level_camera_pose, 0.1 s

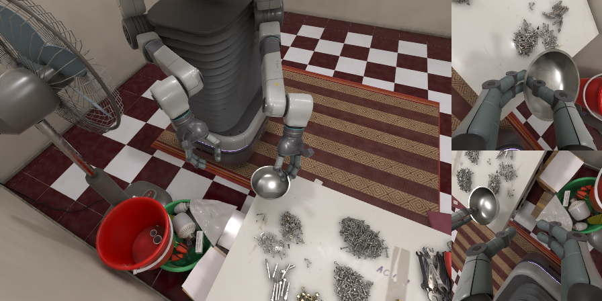R -84 595 401, 37 88 -29, -93 34 -14, 34, tips 0 -26 146, 12 25 147, -12 25 147. L 158 675 376, -11 85 -52, -86 -34 -38, 0, tips 0 6 145, 12 -5 146, -12 -7 146. Camera 788, -4 81 59, 100 6 0
R479649350537588471407534486034t500500500i500500500m500500500 L539669344489585448414466462000t500500500i500500500m500500500

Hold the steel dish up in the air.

Rt500499500 L527666347485585449411466469000t500470480i500525485m500523487
